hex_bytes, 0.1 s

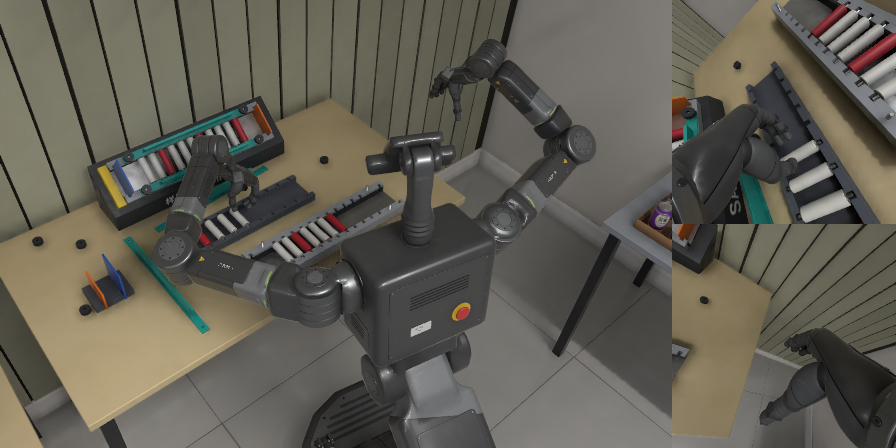R 330 993 1440, 0 100 0, -46 0 89, 96, tips 15 -12 123, 21 106 124, 4 106 125, -13 107 122, -28 104 102. L -216 1199 1245, -16 98 -14, -75 -21 -62, 25, tips 15 -27 124, 24 -66 125, 6 -67 126, -10 -40 66, -21 -39 59. Base. Camera 1260, 2 71 70, 100 -3 0

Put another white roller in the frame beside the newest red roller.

8008008008008008000008008008008008008008008008008008008008008008007FF7FF80E800800800BCC800800800800800800800800800800800800800800800800800800
